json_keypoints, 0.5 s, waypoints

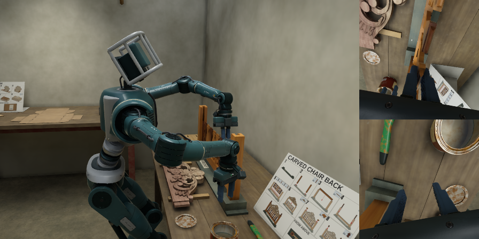R 400 -370 840, 0 0 -100, -88 -48 0, 50. L 489 -104 971, 0 -25 -97, 100 -1 0, 9. Base. Camera 30 -1269 1419, 18 95 -27, 98 -19 2
{"right": {"points": [399.8, -369.5, 959.8, 430.4, -352.7, 839.7, 369.1, -386.3, 839.8]}, "left": {"points": [488.8, -73.3, 1087.1, 503.3, -103.9, 971.1, 474.5, -103.7, 971.0]}, "base": [0.0, 0.0, 0.000]}

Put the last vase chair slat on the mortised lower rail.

{"left": {"points": [488.5, -73.4, 1063.9, 498.7, -104.0, 947.9, 478.7, -103.9, 947.8]}, "base": [0.0, 0.1, 0.000]}
